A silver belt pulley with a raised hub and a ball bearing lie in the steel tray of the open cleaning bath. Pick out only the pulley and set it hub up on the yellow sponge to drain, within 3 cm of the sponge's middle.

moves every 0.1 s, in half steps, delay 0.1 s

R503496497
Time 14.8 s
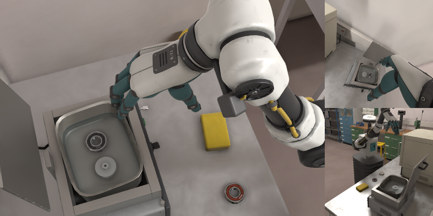C564 R499662329500600500400500496096t515488623i521606624m504606625r487607622l472604602e568677323

Rm500498500
Ri498500500m500481499r500489501l500498501
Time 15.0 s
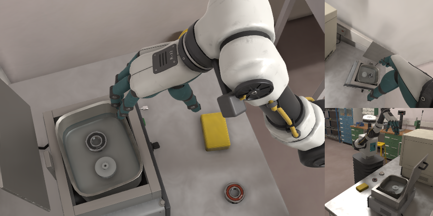C564 R499662329500600500400500496096t515488623i521606624m504606625r487607622l472604602e568676323

Ri496500500m500456485r500458494l502476507
R504498498i495500500m502445462r502437467l506446496
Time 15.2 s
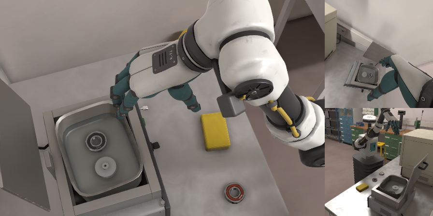C564 R499662329500600500400500496096t515488623i520606624m504594625r487600622l472602603e568676323

Rm502458456r503449447l507439468
Ri498500500m502482468r502476456l504462454
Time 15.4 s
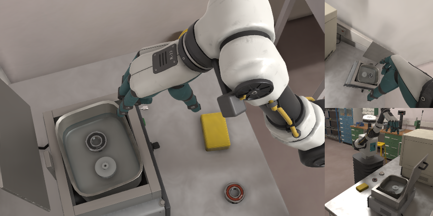C564 R499662329500600500400500496076t515488623i517605624m505553600r488551603l476563606e568676323

Rr501496479l502488463
Rm500499494l500500483
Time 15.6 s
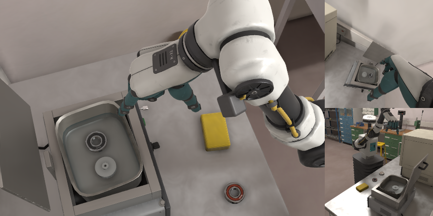C564 R499662329500600500400500496071t515488623i516604624m506544580r490540572l478538570e568677323

Rt500501500i500499500m500500496r500501495l501500494
R498500499t500511501i500489501
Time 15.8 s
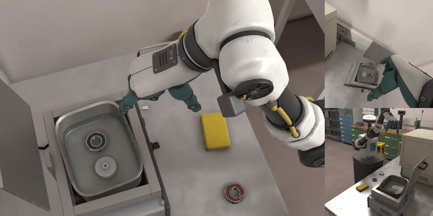C564 R499662329500600500400500496072t515488623i516605624m506544577r490539570l478539561e568676323

R487506500499500502500t500514501i500488501
R471520505497498500500t500515501i500486501r500500499
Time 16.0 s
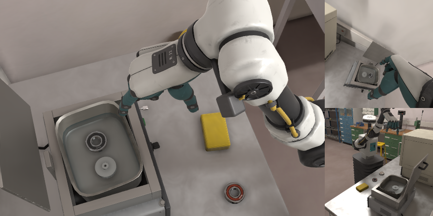C564 R498662329500600500400500496062t515494624i516598625m506544575r490540567l479539560e568676323

R452540508493496499500t500507501i500493501m500500499r500500499
R442560512490494497500t500518500i500481500m500500497r500500497l500501498
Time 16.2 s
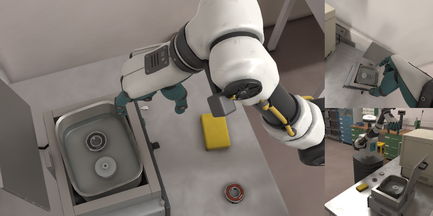C564 R495665330500600498400500496049t515503624i516590625m506544575r490540566l479539559e568676323

R435578517487494497500t500507500i500494500m500500499r500500499l500501500
R438588519484494497500t500515499i500487499m500500498r500500498l500501498
